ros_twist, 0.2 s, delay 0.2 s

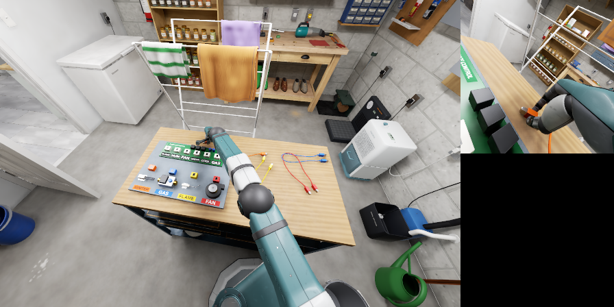R 194 830 17, -9 21 -97, 34 92 17, 2, tips 16 34 124, 16 58 126, 7 44 68. Base. Head 58 52. Camera -20 237 684, 33 52 -79, 85 -53 0

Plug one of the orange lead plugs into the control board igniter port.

twist: {linear: {x: -0.008, y: -0.004, z: 0.207}, angular: {x: 0.04, y: -0.09, z: 0.08}}
gripper: {position: 0.000}
thumb: {thumb_x: 0.000, thumb_y: 0.000, thumb_z: 0.000}
index: {index_x: 0.000, index_y: 0.000, index_z: 0.000}
middle: {middle_x: 0.000, middle_y: 0.000, middle_z: 0.000}
cmd_vel: {linear: {x: 0.000, y: 0.000}, angular: {z: 0.00}}
head: {pan: 0.00, tilt: 0.00}
